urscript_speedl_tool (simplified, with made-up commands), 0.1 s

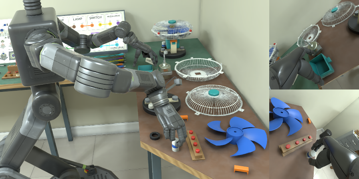R 97 642 807, 0 100 0, 53 0 -85, 31, tips 15 23 124, 23 69 126, 7 69 125, -10 40 66, -21 39 59. L 11 608 1429, 0 100 0, -100 0 1, 96, tips 16 11 123, 24 -104 125, 7 -105 125, -10 -40 66, -21 -39 60. Camera 688, -3 47 88, 100 7 0

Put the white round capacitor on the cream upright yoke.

right: speedl(in_tool([0.000, 0.000, 0.000, 0.00, 0.00, 0.00]), a=5)
right: rq_move(199)
right: set_thumb([0.000, 0.012, -0.002])
right: set_index([0.000, -0.014, 0.000])
right: set_middle([0.000, -0.014, 0.000])
right: set_ring([0.000, 0.000, 0.000])
right: set_little([0.000, 0.000, 0.000])
left: speedl(in_tool([0.000, 0.000, 0.000, 0.00, 0.00, 0.00]), a=5)
left: rq_move(0)
left: set_thumb([0.000, 0.000, 0.000])
left: set_index([0.000, 0.000, 0.000])
left: set_middle([0.000, 0.000, 0.000])
left: set_ring([0.000, 0.000, 0.000])
left: set_little([0.000, 0.000, 0.000])
